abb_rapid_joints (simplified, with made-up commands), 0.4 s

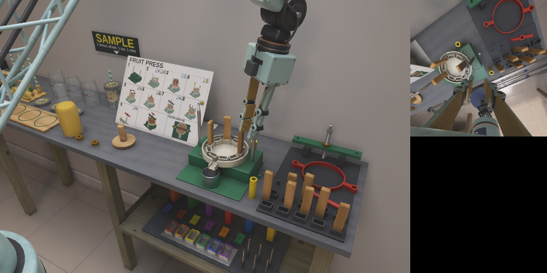R joints 26 38 94 4 60 8, 711 -305 222, -16 14 -98, -59 -81 -2, 34. Torso joints 152. Camera -55 -586 737, 72 41 -56, 48 -88 -2
MoveAbsJ [25.5,38.0,93.9,3.5,59.9,8.2], v10, fine, tool0;
g_MoveTo 34.1;
Set_torso [151.6];

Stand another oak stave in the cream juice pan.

MoveAbsJ [29.4,37.1,98.8,-1.6,50.7,-9.1], v200, fine, tool0;
